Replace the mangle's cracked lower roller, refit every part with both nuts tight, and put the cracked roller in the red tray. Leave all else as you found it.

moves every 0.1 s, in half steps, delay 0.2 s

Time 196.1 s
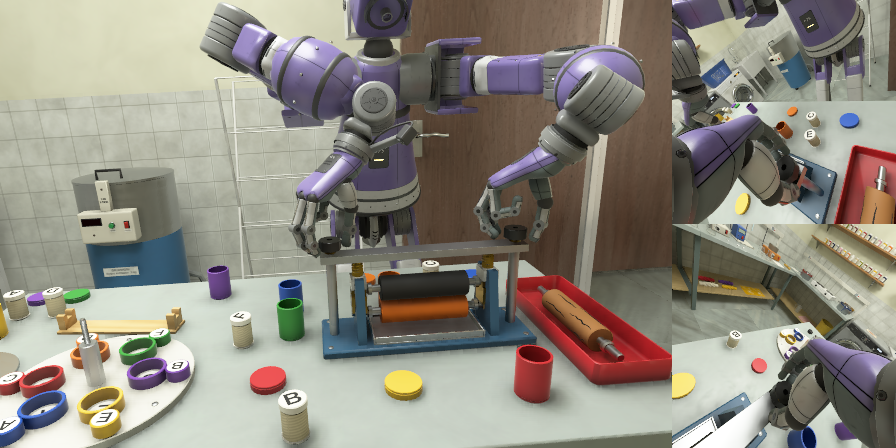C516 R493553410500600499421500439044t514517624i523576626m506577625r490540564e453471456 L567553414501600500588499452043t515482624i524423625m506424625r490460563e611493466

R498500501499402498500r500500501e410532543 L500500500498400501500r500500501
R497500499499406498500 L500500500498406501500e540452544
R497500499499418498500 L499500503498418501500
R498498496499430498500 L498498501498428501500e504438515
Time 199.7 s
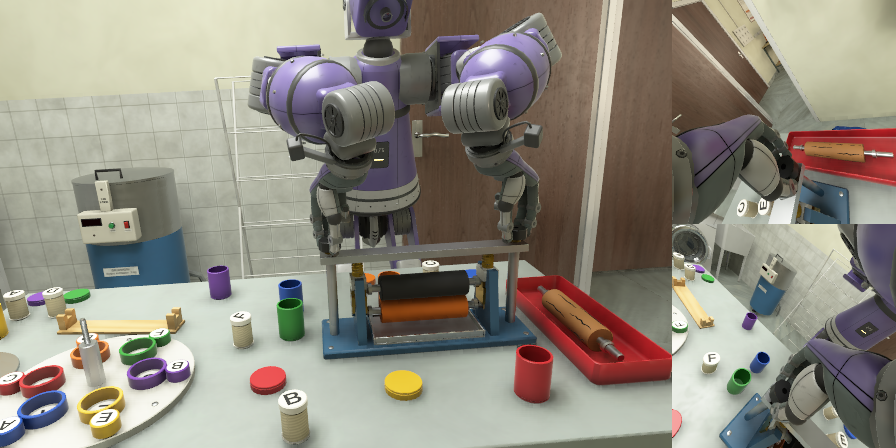C516 R493553410500600500469500595027t515525625i524568626m506568626r490540566e473493450 L567553415500600500427500432028t515475625i524432625m506433625r490460566e583483457

R500500500500522500500t502517496i499492498m499492497 L500500500500524500500t501483495i499507498m500507497
R498498501500546500500t502515496i499492498r500500497e489500500 L500498500500546500500m500506498r500500497
R499498503500572500500t502516496i499490498m500492498r500500497 L502498499500572500500t501484496i499508499m500507498r500500497
R498498501500594500500 L503498501500594500500t500487497i500507499m500506499e536460513
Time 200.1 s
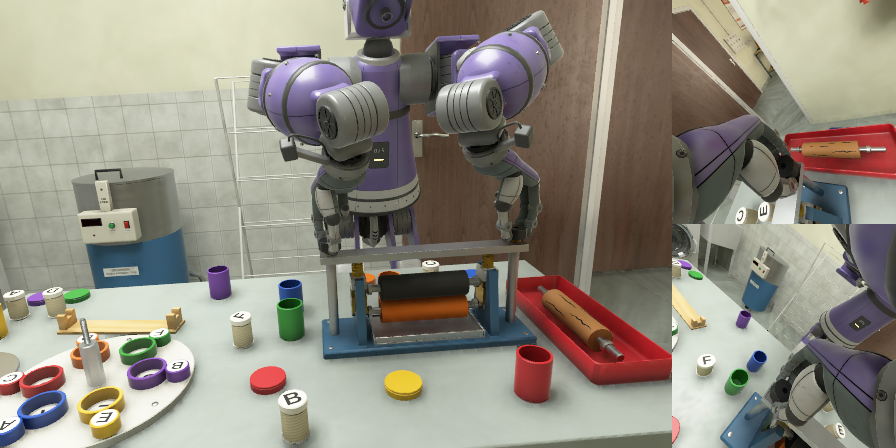C516 R493553410500600500481500598025t515527624i524568625m506567625r490540563e472494450 L566553415500600500419500442026t516473623i523432625m506433624r490460563e584482458

R500500500500604500500m500493498r500500497 L502498499498602501500t500489498i500505499m500505499r500500497
R500500500500606500500e395498525 L502500499498604501500t501486497i500506499e551458522
R500498500499608498500t504517496r500501497 L500500500500606500500t501484496m500506498r500499497
R500498500499608498500e382492544 L500500500500606500500t502483496i499506499
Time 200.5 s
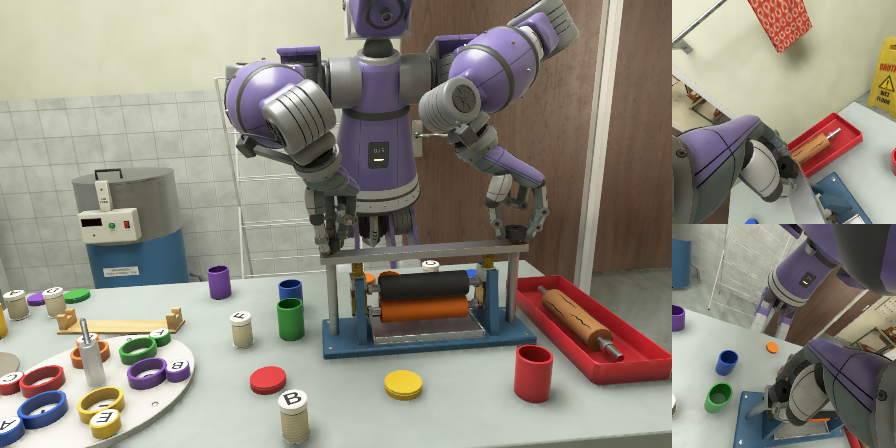C516 R493553410499600500547501588025t514527624i524567625m506567625r490540560e461494452 L567553415500600500400500506026t515474624i523433625m506433625r490460560e591475460

R500500500501608497500 L499500498500606500500t502483495i499507498r500499498e586498537
R500500500499608498500r500501498 L499500498500606500500t502482495i499509498m500509497r500499498
R500500500499606498500e413478557 L499500498500604500500e592522552
R500500500499604498500 L499500498500604500500
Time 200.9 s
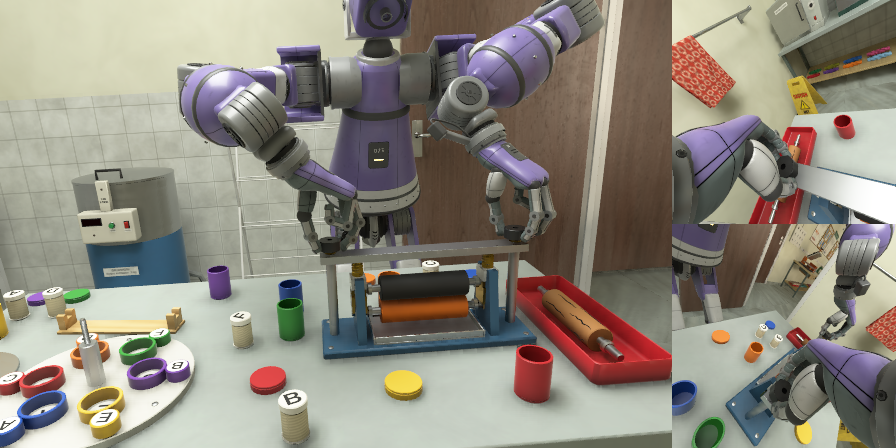C516 R493553410499600501596501529025t515527624i524567625m506567625r490541557e438493460 L567553415500600500434500575026t515473624i523433625m506433625r490459557e606470467

R500500500499590498500r500502499e456456539 L499500498501590502500e571532550
R500500500499576498500 L499500498501574502500
R500500500499572498500 L499500498501570502500
R500500500501568497500 L497500499500568500500
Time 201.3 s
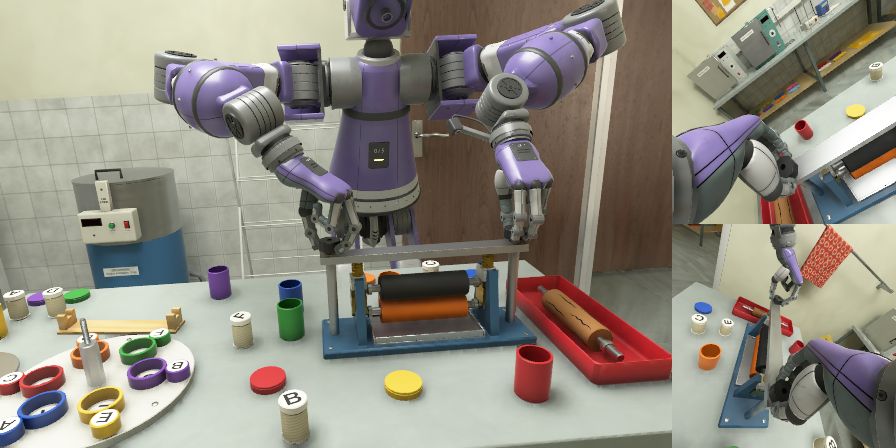C516 R493553410499600500592501460025t515527624i524567625m506566625r490543555e424486470 L567553415500600501498499600025t515474624i524433625m506433625r490458556e623474477

R501500502501564497500e500482504 L497500499500564500500e512488512
R503500501502562499500e496510502 L498502501500564500500
R502500499500562500500e497536497 L497500499500562500500e506506504
R499500498500562500500e501540493 L497500499500560500500e512538503
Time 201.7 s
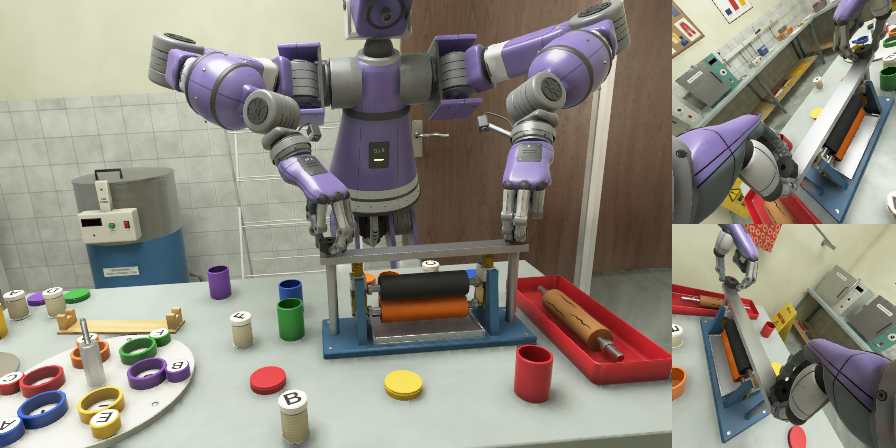C516 R493553411500600501563501422025t514527624i524567625m506566625r490544555e422479473 L567553415500600501545499590025t515474624i524434625m506433625r490458556e628475483

R499500498500562500500 L497500499501558502500
R501500497500562500500 L498502501501560502500
R501500497500572500500 L498502501500572500500
R499500498500582500500e549502462 L498500501502584499500
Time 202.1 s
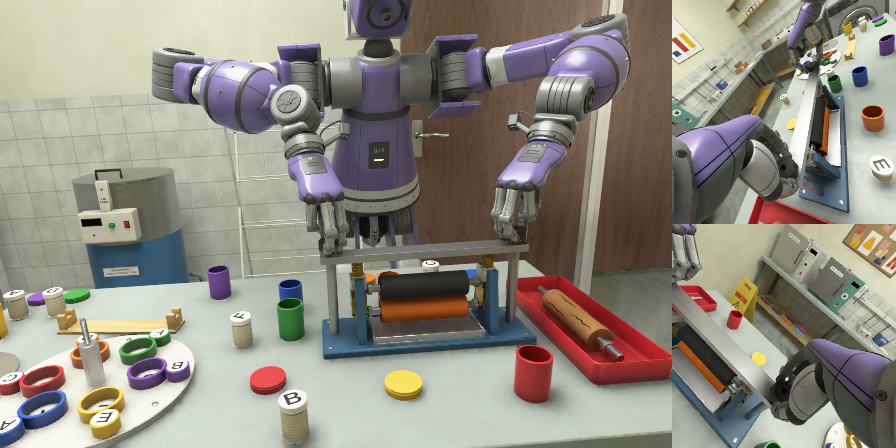C516 R493553411500600501523501403025t514527624i524567625m506566625r490544555e423485471 L567553415500600500578500562025t516475624i524434625m506434624r490458556e630480483

R501500497500594500500t505517495i498491497 L498500501502594499500
R501500497501600502500e576504450 L498502501500600500500
R499500498501606502500e587500450 L498502501500606500500
R499500498501608502500 L498502501502608499500
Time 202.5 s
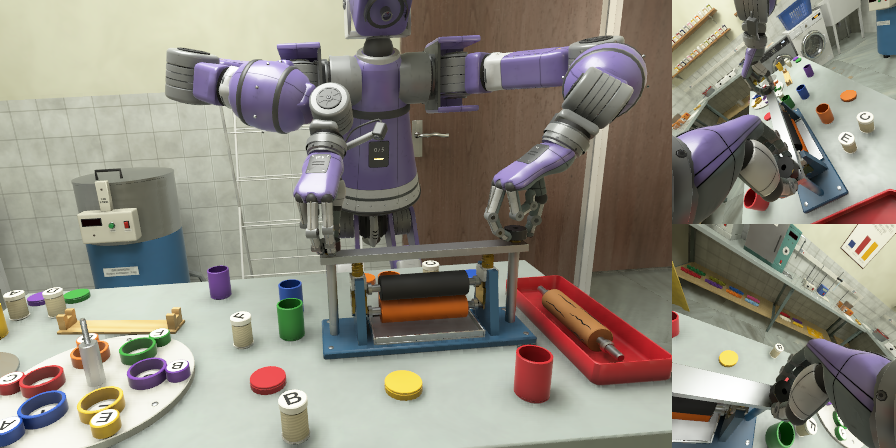C516 R493553410501600500463500407025t515526624i524566625m506566625r490544555e432486464 L567553415501600500600499505026t516474624i524434625m507434625r490458556e625489478

R499500498501608502500e586506463 L498502501502606499500e395508438
R500500500503606501500e590480470 L498502501501606497500
R500500500503606501500e590466477 L498500501499606498500m499507498r500499500
R500500500503608501500e586474483 L498500501501608497500
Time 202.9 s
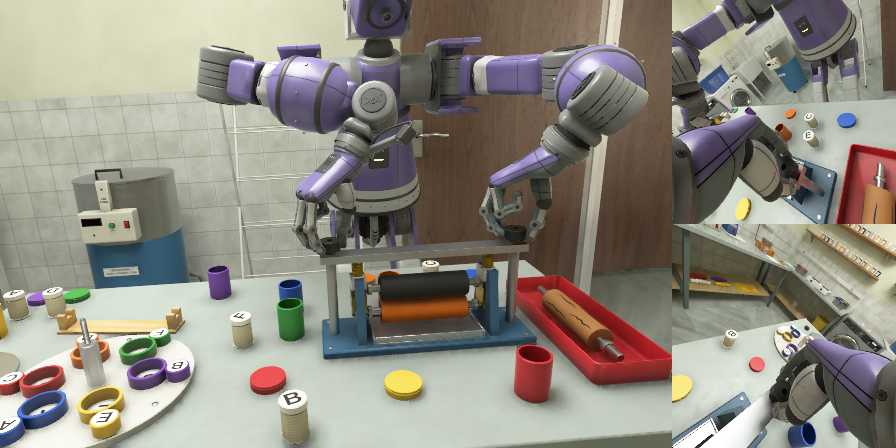C516 R493553410501600499412501452025t515526624i524566625m506566625r490544555e449487455 L567553415499600500580501441026t516474624i524434625m507434625r490458556e607494465

R500500500501598502500e571486489 L498500501500598496500
R499500498500576500500e550494494 L498500501500574496500
R500498500502550499500 L501500502500548496500
R500500500502524499500 L500500500501524497500
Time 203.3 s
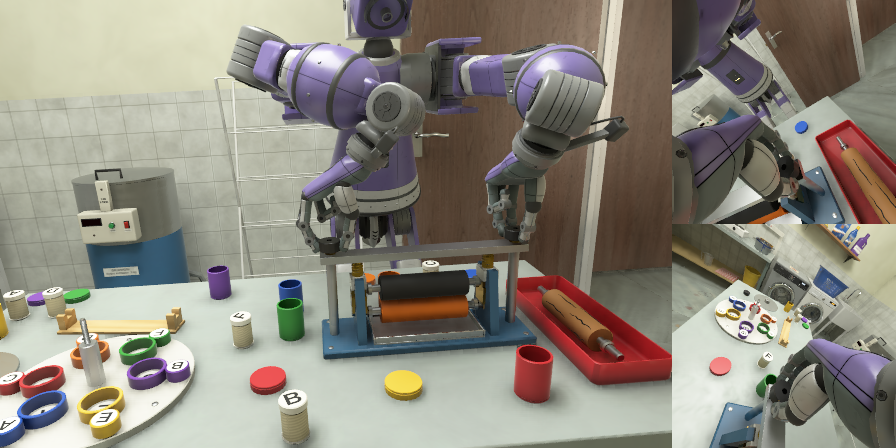C516 R493553410500600499404500530025t515526624i524566625m506566625r490544555e466482451 L567553415499600500512500401026t517475624i524433625m506434625r490457556e587494458

hold
hold
Rt503514497i499493499m500496499 L500500500498498496500t499485496i499506498m500504498
R499500498502498499500t501505499i500498500m500499500 Lt500495499i500502499m500502499
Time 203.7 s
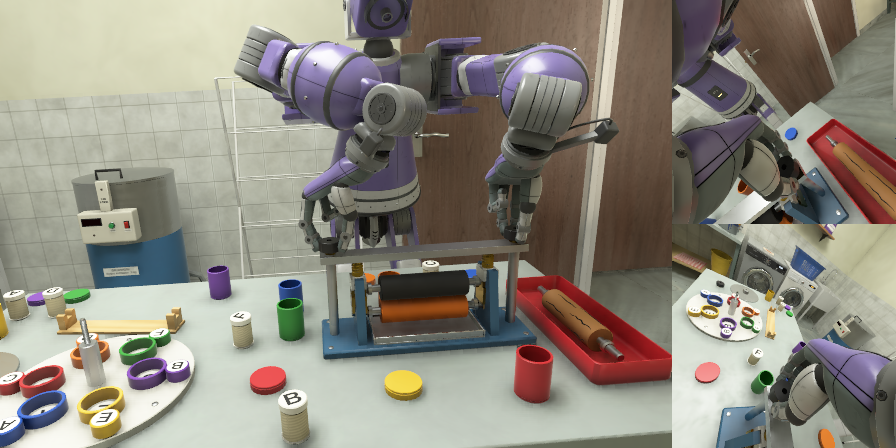C516 R493553410500600499410500545025t515526624i524567625m506566625r490544555e469482451 L567553415499600500497500400026t517475624i524433625m506435625r490457556e583493457

Rt500499500i500501500m500501500 Lt500501500i500499500m500499500
R500500500502496499500t500499500m500501500 L500500500499494498500t500501500i500499500m500499500
R500500500502478499500t500498500i500502500m500502500 L500500500499476498500t500502500i500498500m500498500
R500500500502454499500t501498500i500502500m500502500 L500500500500454500500t500502500i500498500m500497500
